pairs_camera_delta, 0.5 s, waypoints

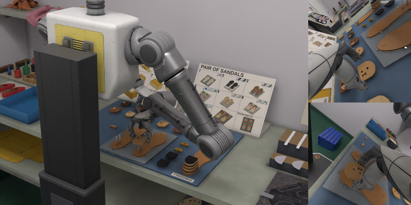R -60 157 1847, -2 91 41, -85 -23 48, 53, tips 13 14 134, 26 83 135, 7 84 135, -11 47 60. L -41 59 2171, -3 91 41, -85 -24 47, 79, tips 11 -3 134, 26 -98 136, 7 -99 135, -11 -43 71. Base. Camera 989, 3 -91 -41

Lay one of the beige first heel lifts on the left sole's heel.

R: position x=+0 y=+11 z=+8 rotation rx=-0.4 ry=+0.4 rz=+1.1 grip=-14 thumb thumb_x=+3 thumb_y=+24 thumb_z=-4 index index_x=-1 index_y=-12 index_z=-2 middle middle_x=-1 middle_y=-12 middle_z=-3 ring ring_x=+0 ring_y=-1 ring_z=+0 | L: position x=+0 y=+0 z=+0 rotation rx=-0.5 ry=-0.1 rz=-0.1 grip=+1 thumb thumb_x=+0 thumb_y=+0 thumb_z=+0 index index_x=+0 index_y=+0 index_z=+0 middle middle_x=+0 middle_y=+0 middle_z=+0 ring ring_x=+0 ring_y=+0 ring_z=+0 | base forward=+0 left=+0 turn_left=+0.0
